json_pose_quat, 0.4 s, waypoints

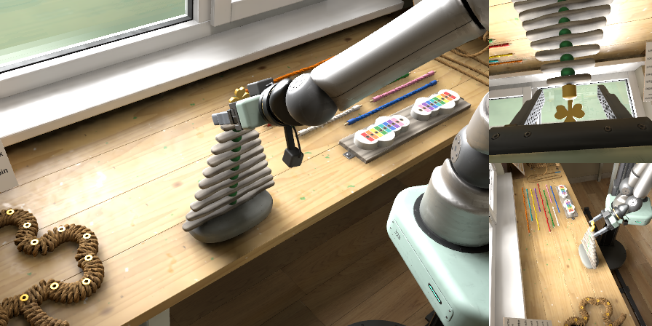R 418 -205 1041, 25 -76 -60, 95 31 0, 80. Base. Camera 662 573 1617, -24 -72 -65, -96 26 7
{"arm": {"position": [0.418, -0.205, 1.041], "rotation": [0.363, 0.525, 0.724, -0.261], "gripper": 0.080}, "base": [0.000, 0.000, 0.000]}

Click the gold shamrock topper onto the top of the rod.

{"arm": {"position": [0.420, -0.205, 1.048], "rotation": [0.270, 0.637, 0.675, -0.254]}}
